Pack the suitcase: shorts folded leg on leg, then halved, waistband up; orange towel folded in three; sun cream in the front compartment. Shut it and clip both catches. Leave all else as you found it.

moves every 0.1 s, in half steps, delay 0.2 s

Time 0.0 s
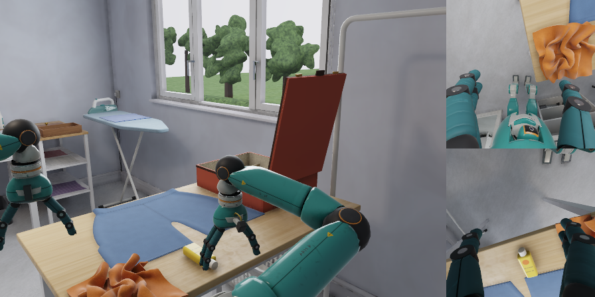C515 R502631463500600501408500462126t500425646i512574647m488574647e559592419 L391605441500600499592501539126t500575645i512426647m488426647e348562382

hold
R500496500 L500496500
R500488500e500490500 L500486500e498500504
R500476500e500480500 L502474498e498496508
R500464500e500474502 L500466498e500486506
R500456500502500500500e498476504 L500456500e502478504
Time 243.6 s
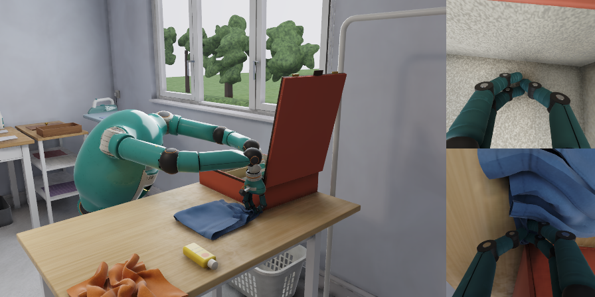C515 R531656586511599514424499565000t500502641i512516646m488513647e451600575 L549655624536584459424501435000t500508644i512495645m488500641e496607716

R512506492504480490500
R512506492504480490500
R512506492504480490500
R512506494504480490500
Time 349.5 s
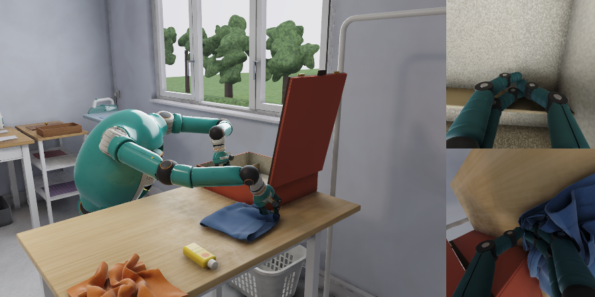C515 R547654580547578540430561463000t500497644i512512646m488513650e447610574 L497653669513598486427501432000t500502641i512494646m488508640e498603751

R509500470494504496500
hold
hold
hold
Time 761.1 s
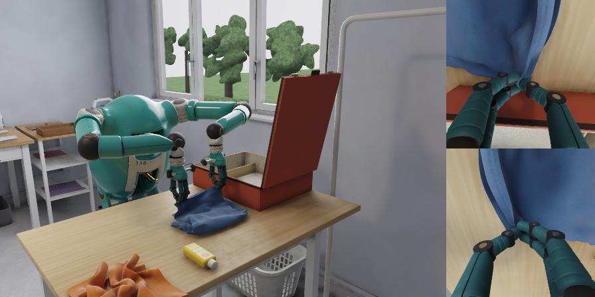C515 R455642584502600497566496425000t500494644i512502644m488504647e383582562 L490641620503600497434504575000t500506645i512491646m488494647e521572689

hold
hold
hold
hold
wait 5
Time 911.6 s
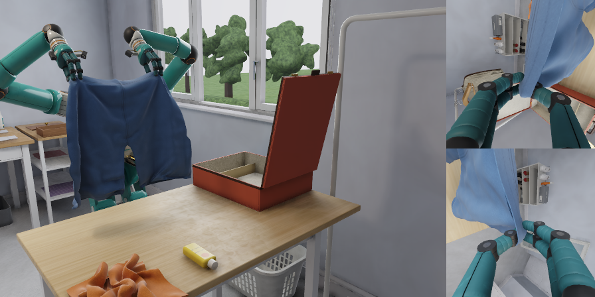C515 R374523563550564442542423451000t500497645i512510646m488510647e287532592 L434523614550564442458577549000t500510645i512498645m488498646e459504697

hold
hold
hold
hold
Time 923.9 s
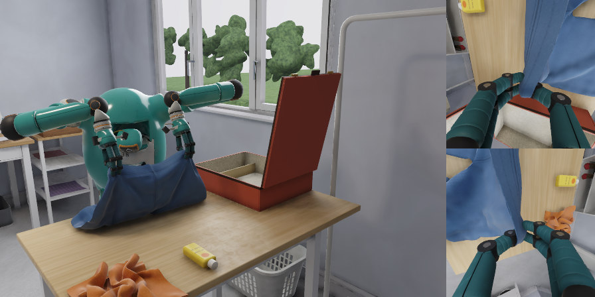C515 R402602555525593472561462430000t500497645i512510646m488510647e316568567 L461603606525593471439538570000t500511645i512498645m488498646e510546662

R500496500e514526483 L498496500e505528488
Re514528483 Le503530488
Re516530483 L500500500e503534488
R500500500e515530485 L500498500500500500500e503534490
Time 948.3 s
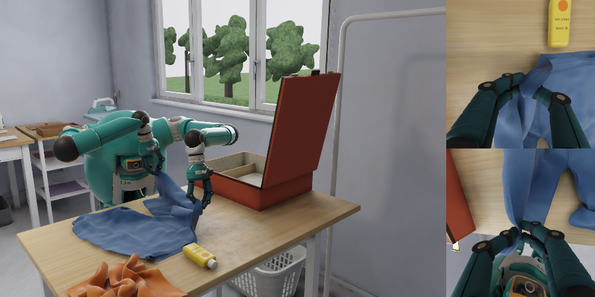C515 R427622617518597516427524437000t500490646i512506647m488505647e360584560 L476634552509597476418493443000t500510645i512499645m488498646e501588633

L499500497500498500500 B508471500
B509469500
B509468500
B508469500
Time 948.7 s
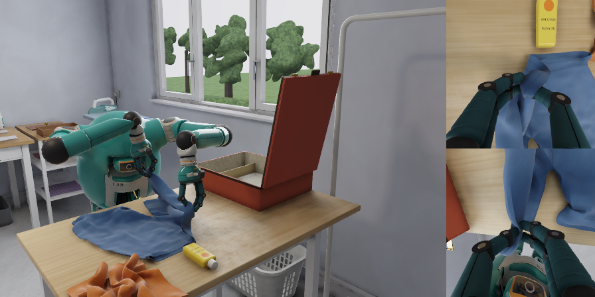C515 R418622609519597516427524437000t500490646i512506647m488505647e350584552 L467634545509597476419493442000t500510645i512499645m488498646e492588625

B507472501
B506477501
B505483500
L502500501 B503490500
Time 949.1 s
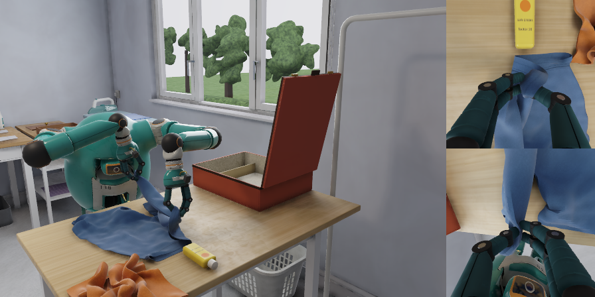C515 R406622599519597516427525437000t500490646i512506647m488505647e341584543 L456634535509597476419493442000t500510645i512499645m488498646e482588616

hold
hold
B500500500
hold
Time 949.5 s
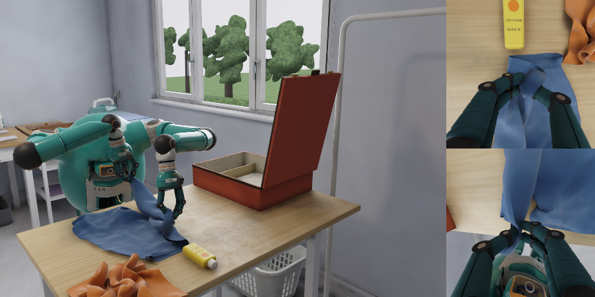C515 R405623598519597516427525437000t500490646i512506647m488505647e339584541 L454634533509597476419493442000t500510645i512499645m488498646e480588615

hold
hold
hold
hold
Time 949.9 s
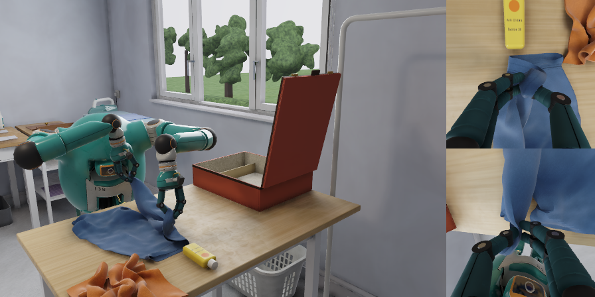C515 R404623598519597516427524437000t500490646i512506647m488505647e339584541 L454634533509597476419493442000t500510645i512499645m488498646e480588614

hold
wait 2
R495500496501500498500 L498500499499494502500
R489502490502500496500 L495500496498486504500
R481504484504500495500 L493502492497478507500
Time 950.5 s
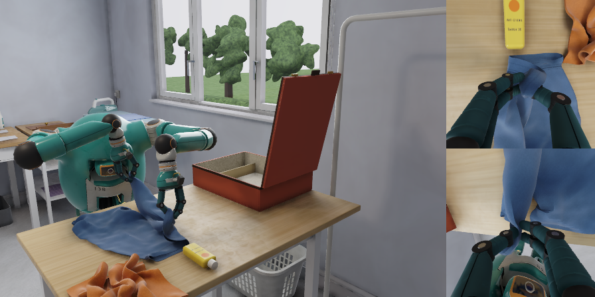C515 R404623598519597516427525437000t500490646i512506647m488505647e338584541 L454634533509597476419493441000t500510645i512499645m488498646e480588614

R477506483504500495500 L489502490496472509500
R476506480504500495500 L489504490498470510500
R476508480505500494500 L489504490498470510500
R475508479505500494500 L490506489496470509500
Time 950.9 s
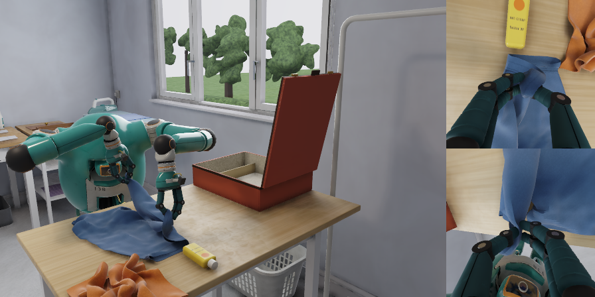C515 R400624594522596518428529437000t500490646i512506647m488505647e329587539 L452635531508597476431487428000t500510645i512499645m488498646e478589613

R475508479506500496500 L490506489496470509500
R475510482506500496500 L490506489496468509500
R475512482505500494500 L490506489496468509500
R476512480505500494500 L489506490496470509500
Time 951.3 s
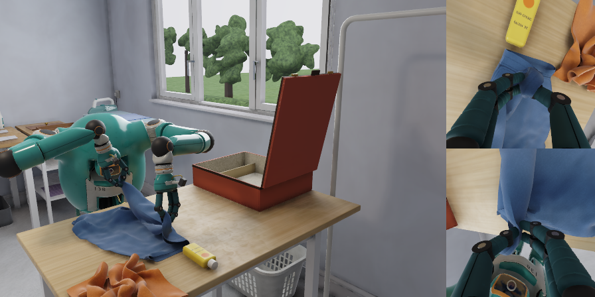C515 R395625590526594522429534439000t500490646i512506647m488505647e318591537 L450636529507597475451481415000t500510645i512499645m488498646e476591611

R476512480504500495500 L487508490498470510500
R476514480504500495500 L488508488498470510500
R475514479505500494500 L491508487497470507500
R475514479505500494500 L488510488497470507500
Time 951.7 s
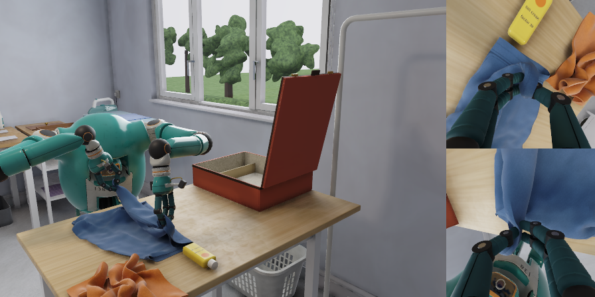C515 R390628585530592525430539440000t500490646i512506647m488505647e307595538 L447638527506596474474477406000t500510645i512499645m488498646e474592609

R476514480504500495500 L488510488496470509500
R476516480504500495500 L491510487496470509500
R476516480504500495500 L489510486498470510500
R475518479504500495500 L487510485499470511500i500519490
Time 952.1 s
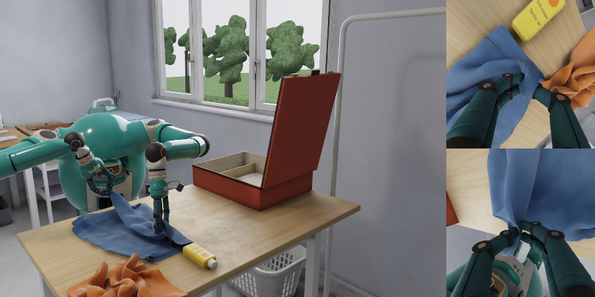C515 R384631581534590529432544442000t500490646i512506647m488505647e296598540 L445640524506596473497473404000t500510645i512499645m488498646e472594607

R475518479504500495500 L489512486500470509500
R476520480504500495500 L490514484500470509500
R477522478504500495500e454500518 L493514483500470509500
R477524478505500494500 L491516482498470508500
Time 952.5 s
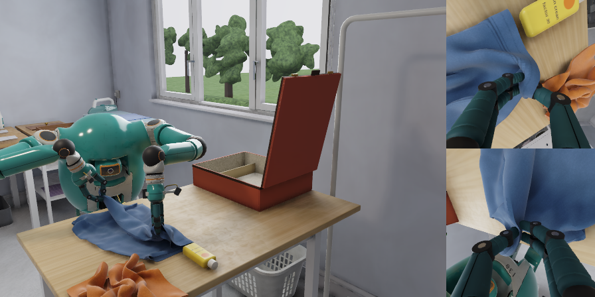C515 R379635576537587532434549443000t500490646i512506647m488505647e285600543 L442642521505596474522473406000t500510645i512499645m488498646e468596604

R475526479504500495500 L491516482498470508500
R475526479503500495500 L492516480500468509500
R476526480503500495500 L492516480500470509500
R478524481504500495500 L491516482498474508500
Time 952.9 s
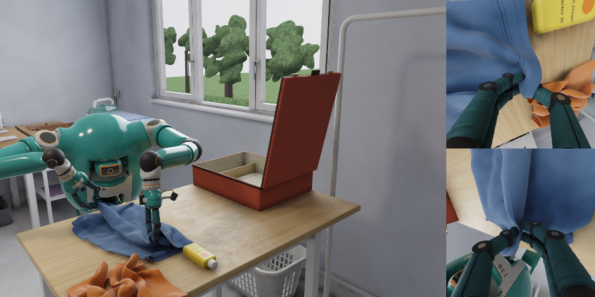C515 R373641571541584535436554445000t500490646i512506647m488505647e275601548 L440646516504597475547476415000t500510645i512499645m488498646e463598601

R481522484504500495500 L493516486498476508500
R485516489 L494512488499482506500
R491512491 L497506492499488502500
L500502496
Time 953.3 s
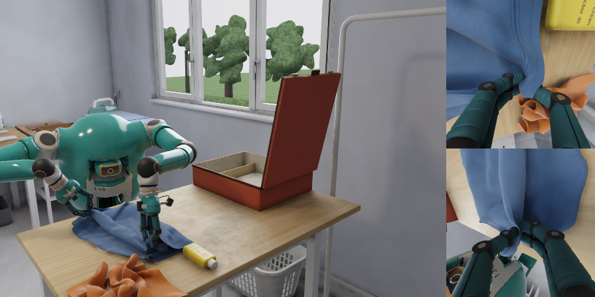C515 R369646568543582537438557446000t500490646i512506647m488505647e270601551 L439649513503597475562479424000t500510645i512499645m488498646e459599599

R498502499 L499502497500498500500
hold
R500500500501500498500 L500500500
R500500500
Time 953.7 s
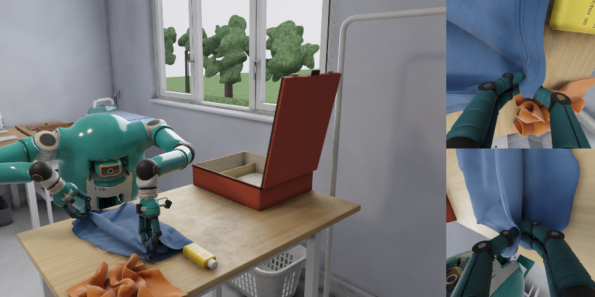C515 R368647567543582537438557446000t500490646i512505647m488505647e269601552 L438650512503597475565479427000t500510645i512499645m488498646e458599598

hold
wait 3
R495502496
R488504492503500499500 L499502497502500501500
R482506487 L499504497
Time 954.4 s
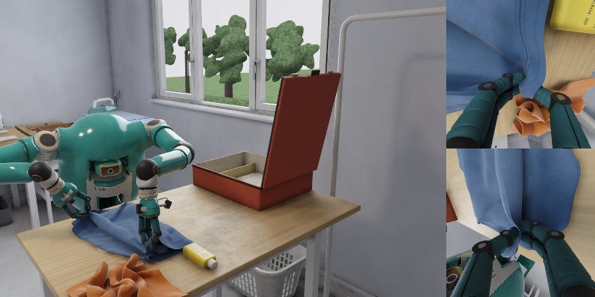C515 R368647567544582537438557446000t500490646i512505647m488505647e268601552 L438650512503597475565479427000t500510645i512499645m488498646e458599598

R477506483504500497500 L497506496503500499500
R475508479 L499508497504498500500
R474508481502500496500 L496506498
R477508483 L498504499502500501500
